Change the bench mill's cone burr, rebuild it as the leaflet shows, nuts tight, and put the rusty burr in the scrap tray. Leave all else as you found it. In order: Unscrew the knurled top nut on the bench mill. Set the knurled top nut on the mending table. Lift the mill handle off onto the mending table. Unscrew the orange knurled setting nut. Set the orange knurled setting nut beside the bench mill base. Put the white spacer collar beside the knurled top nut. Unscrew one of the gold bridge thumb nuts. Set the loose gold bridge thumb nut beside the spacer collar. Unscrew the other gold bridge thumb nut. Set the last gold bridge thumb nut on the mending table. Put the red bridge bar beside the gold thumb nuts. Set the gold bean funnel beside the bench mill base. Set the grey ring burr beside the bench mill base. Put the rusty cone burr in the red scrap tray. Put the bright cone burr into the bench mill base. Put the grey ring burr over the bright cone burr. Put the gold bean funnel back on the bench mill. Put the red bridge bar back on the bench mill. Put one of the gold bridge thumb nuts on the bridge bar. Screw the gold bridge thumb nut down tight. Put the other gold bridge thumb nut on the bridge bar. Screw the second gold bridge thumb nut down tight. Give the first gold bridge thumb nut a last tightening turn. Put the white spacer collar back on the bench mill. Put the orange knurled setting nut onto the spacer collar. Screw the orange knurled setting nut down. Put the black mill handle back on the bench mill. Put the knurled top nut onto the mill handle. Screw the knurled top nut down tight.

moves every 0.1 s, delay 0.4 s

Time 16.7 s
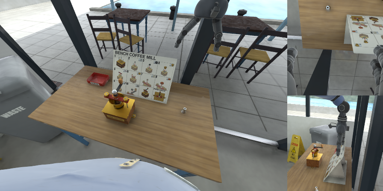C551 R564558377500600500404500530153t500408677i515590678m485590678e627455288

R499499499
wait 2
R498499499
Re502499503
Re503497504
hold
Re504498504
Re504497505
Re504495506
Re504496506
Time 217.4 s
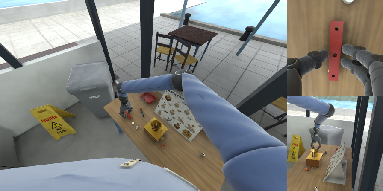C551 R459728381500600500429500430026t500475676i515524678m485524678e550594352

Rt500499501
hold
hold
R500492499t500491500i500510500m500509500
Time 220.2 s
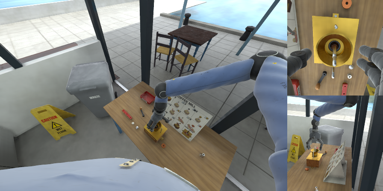C551 R524694337500600500429500430098t500439677i515559678m485559678e622564340

hold
hold
hold
R498499500
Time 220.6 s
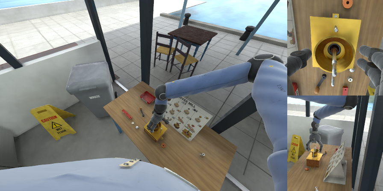C551 R524697337500600500429500430098t500439677i515559678m485559678e622567340

hold
hold
hold
Rt500506500i500495500m500495500
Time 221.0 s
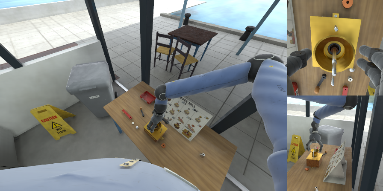C551 R524697337500600500429500430098t500439677i515559678m485559678e622567340

hold
Ri500495500
Rt500497500i500495500m500495500
Ri500495500m500495500
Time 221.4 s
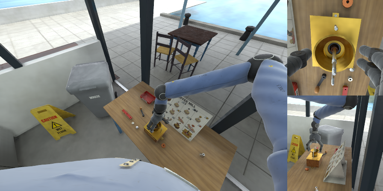C551 R524697338500600500429500430098t500439677i515559678m485559678e622567340

Ri500495500m500495500
Ri500495500m500495500
Ri500495500m500495500
Ri500500499m500495500
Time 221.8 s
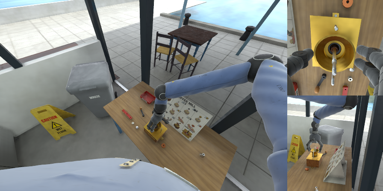C551 R524697338500600500428500430088t500442677i515553678m485553678e622567340

Ri500501500m500495500
Rt500503500i500498500m500499500
Rt500506500i500495500m500497499
Rt500510499i500492499m500494499
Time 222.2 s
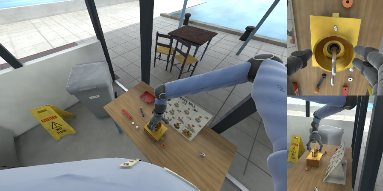C551 R524697337500600500429500430085t500440677i515548678m485548678e622567341

Rt500510499i500492499m500492499
Rt500511499i500491499m500491499
Rt500511500m500490499
hold
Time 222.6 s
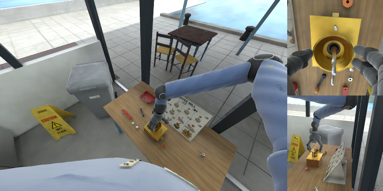C551 R524697338500600500429500430082t500442677i515547678m485547678e622568340

Ri500491499
hold
R499495499
R499489499
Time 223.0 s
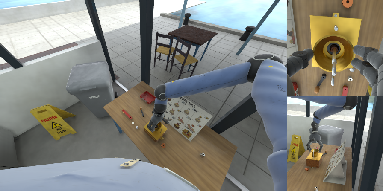C551 R524697337500600500428500430080t500444676i515546678m485546678e622568340

R499480499
R498471499
R498462499
R498453500e506464499
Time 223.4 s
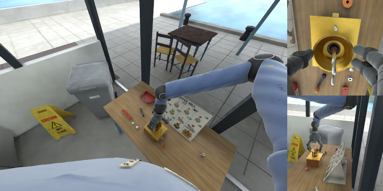C551 R524696337500600500429500430080t500443677i515546678m485546678e622567340

R503448498
R509446494
R522461486e525461483
R537484479e535474475
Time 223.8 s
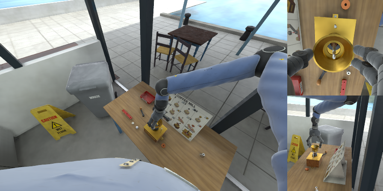C551 R524683337500600500428500430080t500443677i515546678m485546678e623560340

R547508474e546498468
R547524474e548519466
R541536477e541530469
R535544480e535535471
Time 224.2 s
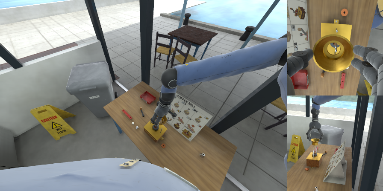C551 R531665334500600501428500430080t500443677i515546678m485546678e629543337

R528550483e528540474
R522554486e521543477
R516554489e516543480
R511553493e509541484
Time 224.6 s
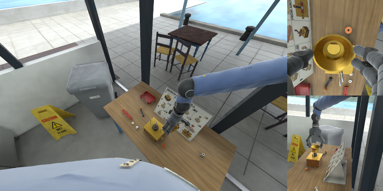C551 R549677324499600500428499430080t500443677i515546678m485546678e646548325

R506549496e505538487
R503543497e503532490
R500536498
R498528499
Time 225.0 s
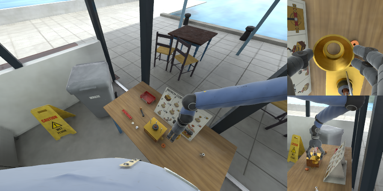C551 R558700319500600499429499430080t500443677i515546678m485546678e654565316

R499521499
R499514499
R499507500
hold
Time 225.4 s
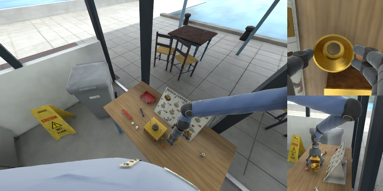C551 R560718318500600499429499430080t500443677i515546678m485546678e654579313

hold
hold
Rt500505500i500496500m500495500
Rt500501500i500500501m500500501
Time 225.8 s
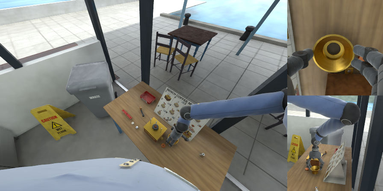C551 R560724318500600500429499430080t500443677i515546678m485546678e654584312

R499498499t500498500i500502500m500502500
Rt500497500i500502500m500503500
Rt500496500i500503499m500504499
R499497499t500493500i500511500m500511500
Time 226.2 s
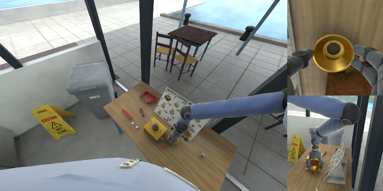C551 R560724318500600500429499430081t500443677i515546678m485546678e654584312

R499493499t500496500
R499488500t500501500i500508500
R498480500e503485501
R499473500e503479502
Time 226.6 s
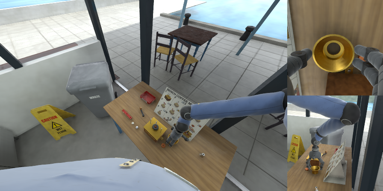C551 R560723318500600500429499430089t500439677i515550678m485550678e654584312

R499471499
R499475499
R499484499
hold
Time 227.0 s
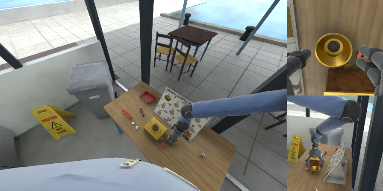C551 R560718318499600500429500430098t500438677i515559678m485559678e654581312

hold
hold
R498493500t500510500i500491500m500492500
R497485500t500514500i500488500m500489500
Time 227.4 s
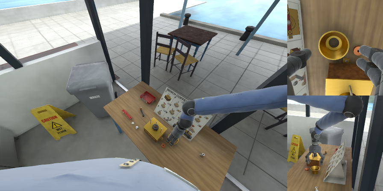C551 R560709318499600500429500430098t500439677i515559678m485559678e656574313

R495476502i500488500m500489500
R492470503t500510500i500488500m500488500e496477507
R485463507t500503500i500497500m500497500
R477458511t500516497i500487498m500487498
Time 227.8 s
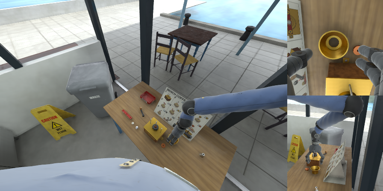C551 R560708318499600500428500430089t500444677i515555678m485555678e655573313

R469457516t500504500i500496500m500495500
R463458520t500514497i500488498m500488498
R457463523t500496501i500502501m500501500e463473532
R453470525t500496501
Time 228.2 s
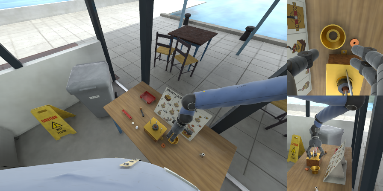C551 R555695320499600500428500430067t500455677i515544678m485544678e653564317

R450481526m500505501
R453496525e458499527
R468522517e472517518
R486545507e487535507
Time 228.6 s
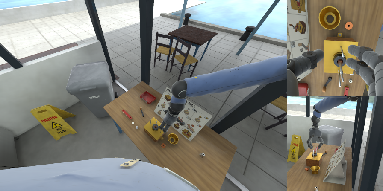C551 R540678329500600500428500430050t500463675i515536677m485536677e641552329

R497556499
R500552498
R500544498
R500535498
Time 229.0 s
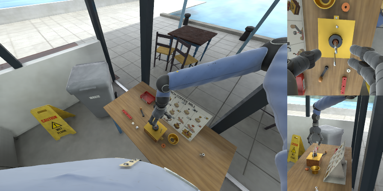C551 R525682338500600499428500430058t500460676i515540678m485539678e624552341

R499524499
R499515499e503511497
R500507499e502504498
hold
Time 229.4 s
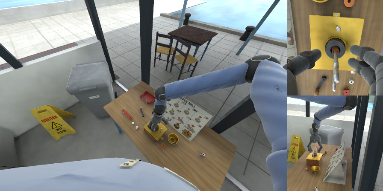C551 R524702338500600499429500430058t500460676i515540678m485539678e621569341

hold
R499499499
Rt500504500i500496500m500496500
Rt500505500i500495500m500495500
